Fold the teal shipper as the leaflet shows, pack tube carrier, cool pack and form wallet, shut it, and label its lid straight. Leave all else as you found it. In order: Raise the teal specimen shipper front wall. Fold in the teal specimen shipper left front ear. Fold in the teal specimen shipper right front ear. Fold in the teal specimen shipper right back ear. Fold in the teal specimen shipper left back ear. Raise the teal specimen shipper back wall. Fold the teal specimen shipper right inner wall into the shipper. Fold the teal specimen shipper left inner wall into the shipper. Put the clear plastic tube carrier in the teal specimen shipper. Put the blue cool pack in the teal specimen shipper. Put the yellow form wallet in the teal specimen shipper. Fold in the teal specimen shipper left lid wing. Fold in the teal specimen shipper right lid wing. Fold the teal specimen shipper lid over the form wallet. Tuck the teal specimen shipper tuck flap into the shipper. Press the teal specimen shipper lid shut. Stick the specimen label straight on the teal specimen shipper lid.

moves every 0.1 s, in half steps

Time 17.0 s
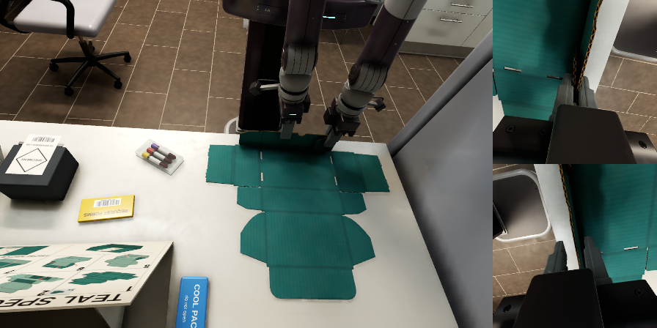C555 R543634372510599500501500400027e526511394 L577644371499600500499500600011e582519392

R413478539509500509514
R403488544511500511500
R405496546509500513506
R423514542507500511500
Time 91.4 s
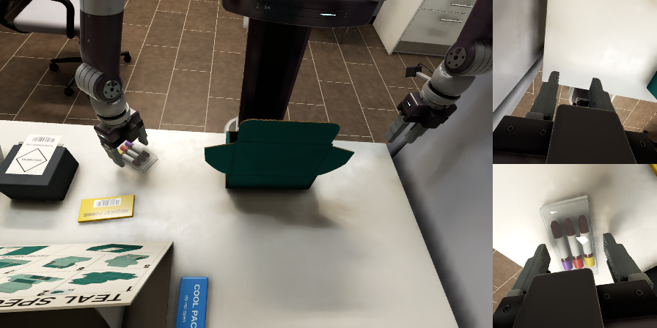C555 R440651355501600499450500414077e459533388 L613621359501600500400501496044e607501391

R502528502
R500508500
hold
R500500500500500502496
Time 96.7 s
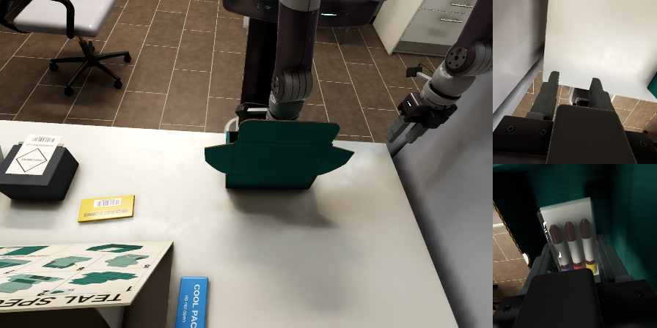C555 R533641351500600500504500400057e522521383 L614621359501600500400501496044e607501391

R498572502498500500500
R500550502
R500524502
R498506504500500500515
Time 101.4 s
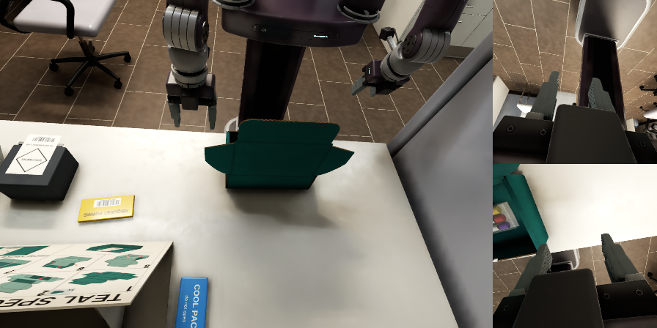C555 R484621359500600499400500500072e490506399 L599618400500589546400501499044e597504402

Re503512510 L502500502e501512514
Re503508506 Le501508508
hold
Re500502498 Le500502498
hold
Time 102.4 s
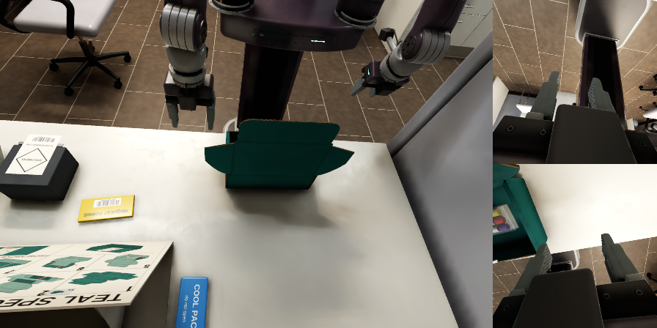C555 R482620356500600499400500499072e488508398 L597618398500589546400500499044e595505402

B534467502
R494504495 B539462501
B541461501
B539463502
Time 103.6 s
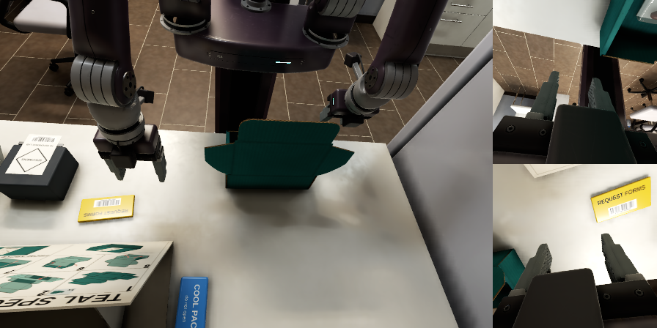C555 R463623318499600494400499499061e466511365 L570618369500589546400501498044e568505373

R577528401482500500460
R576526405480500500467
R576524407480500500500
R575524403478500500500
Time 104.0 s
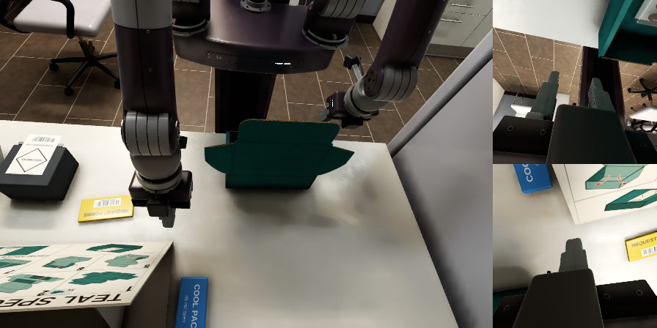C555 R477629299498599483400498499000e476522356 L569618369500588547400501499044e568505373

R575526401478498500500
R575526403480498500500
R570524411480500500500
R544514446
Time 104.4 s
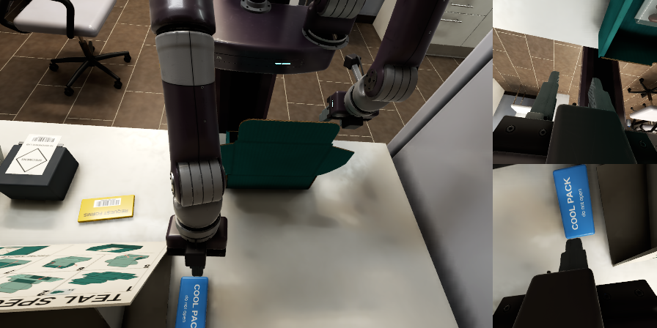C555 R495636276498595468400497499000e485538349 L569618368500588547400501499044e568505373

R514502483494500499500
hold
hold
R500498500
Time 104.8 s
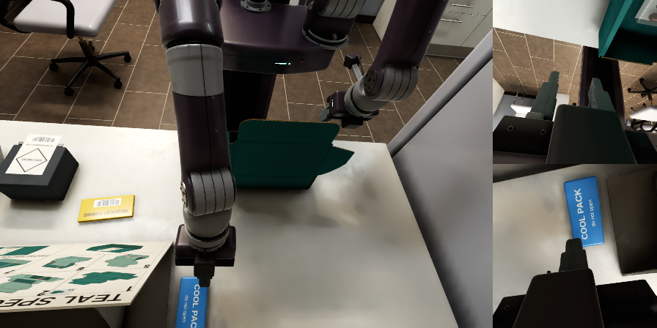C555 R497636274498594466400497499000e486540348 L569618369500588547400501499044e568505373

hold
R494520495
R487558487
R486570484
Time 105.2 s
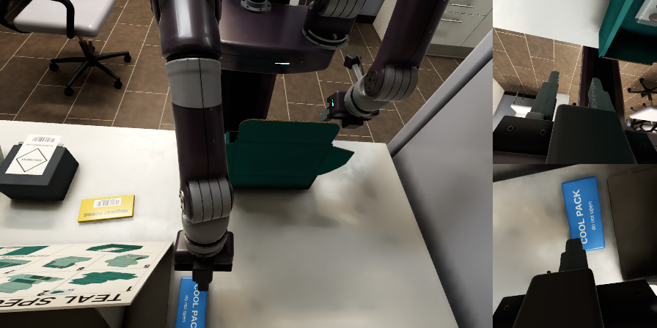C555 R496640273498594466400497499000e486546346 L570618369500588547400501498044e568505373

R491552491
R498528516502500500500
R503512553512500501500
R504514577522500500500
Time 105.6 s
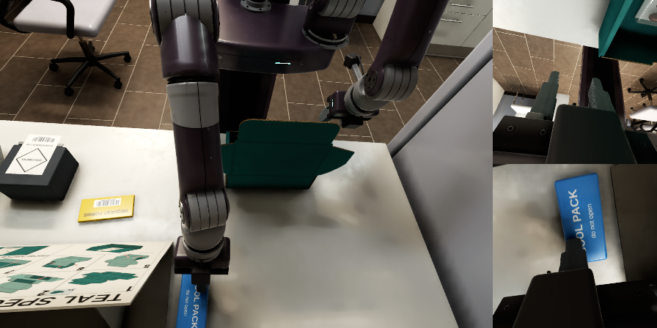C555 R496649275498595469400497499000e486549346 L570618369500589547400501498044e568505373

R504514579524500501500
R504514581524500501500
R503512585524500501500
R503494569520500500500
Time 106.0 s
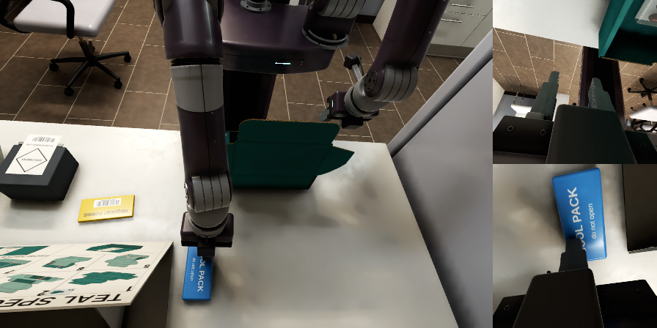C555 R497649291498599485400498498000e487542348 L570618369500588547400501499044e568505373

R500462536
R497438508500500500500
R492442495496500500500
R489452491494500499528
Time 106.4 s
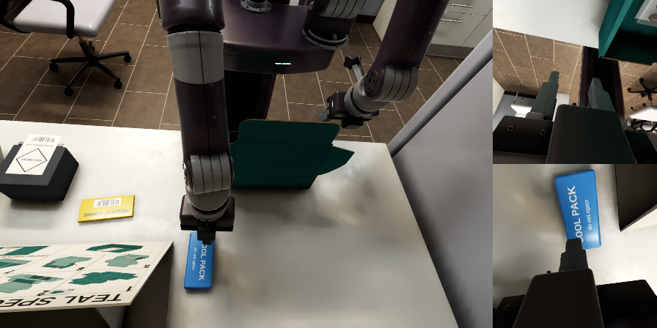C555 R496640295498599487400498498000e486534351 L570618369500588547400501499044e568505373

R489456489492500497500
R489456489490500497540
R489454489490500499528
R491464491494500499529
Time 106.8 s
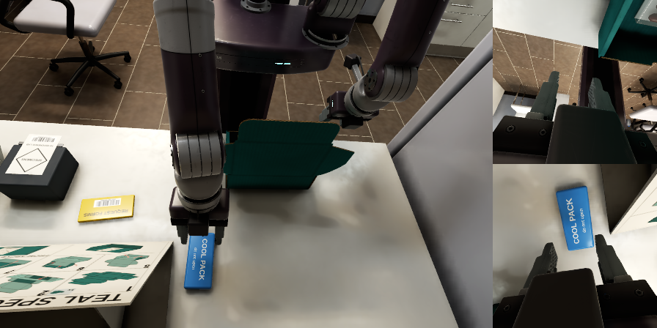C555 R494630292500598480400499498056e484526354 L569618369500588547400501498044e568505373

hold
hold
hold
R500498502
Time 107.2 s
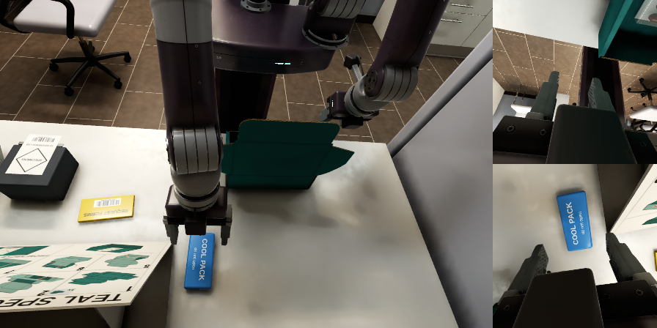C555 R493628291500598479400499498084e483526355 L569618369500588547400501499044e568505373

hold
hold
R499544510
R498588516498502500495
R499590514
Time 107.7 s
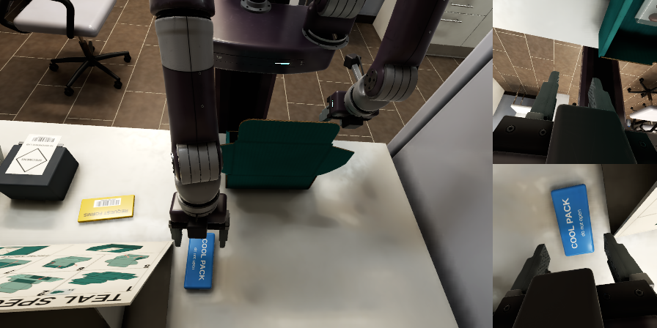C555 R493640293500598479400499499079e484531352 L569618369500588547400501499044e568505373

R499572510500500500495
R499562508500500500500
R500552504
R500530502
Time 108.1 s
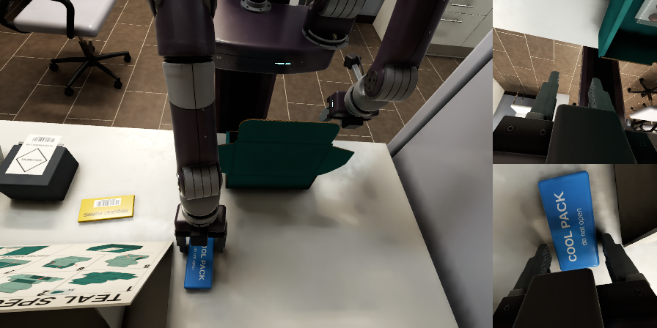C555 R493653294500598479400500499074e485541349 L569618369500588547400501499044e568505373

hold
hold
hold
hold
R500502502500500500495
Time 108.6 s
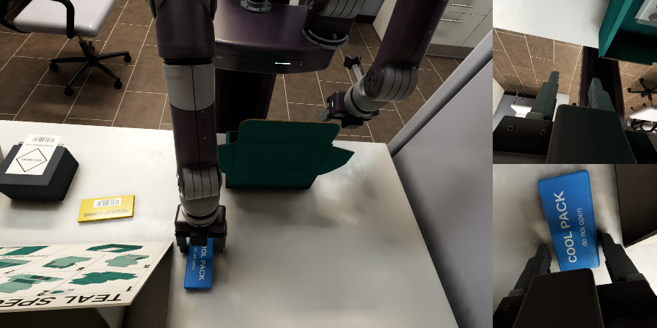C555 R493653294500598479400500499071e485542348 L569618369500588547400501499044e568505373

hold
R500502502500500500495
hold
R498502502500500500495
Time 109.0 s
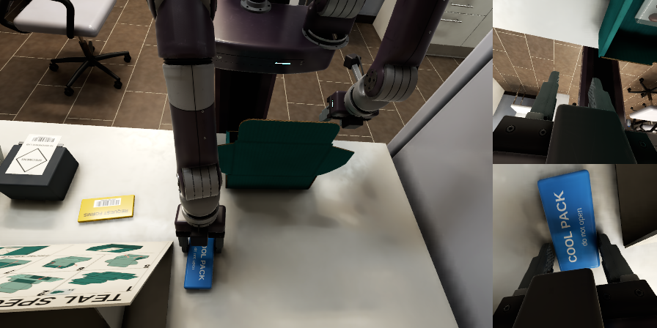C555 R493653294500598479400500499061e485542348 L569618369500588547400501499044e568505373

hold
R498502502500500500495
hold
R500502502500500500495
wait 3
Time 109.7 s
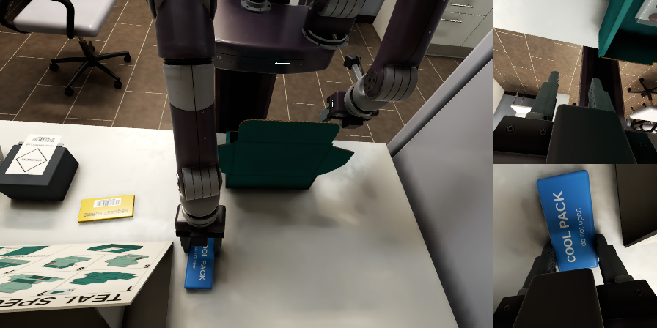C555 R493653294500598479400500499058e485542348 L569618369500588547400501499044e568505373

R500460502
R500418502
R500398502
R495402510500498500500
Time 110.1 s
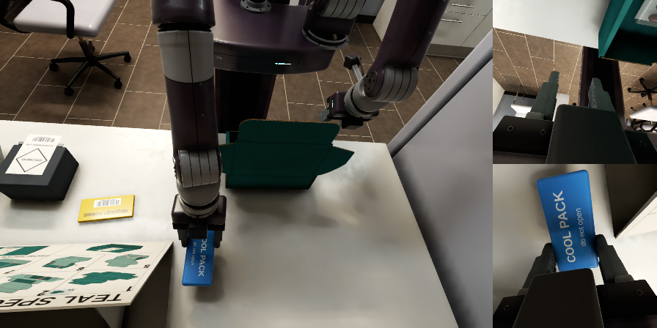C555 R493642294500598479400500499057e484531352 L569618368500588547400501499044e568505373

R472434541500484500500
R446468577500468500500
R436482596500462500500
R433484600502462502500
